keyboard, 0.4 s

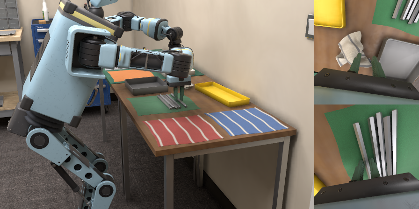R 99 586 1715, 0 100 0, -95 0 -31, 18. L 90 507 1951, 0 100 0, -95 1 -30, 31. Base. Camera 1381, 0 34 94, 100 1 0

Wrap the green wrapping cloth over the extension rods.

R> r11
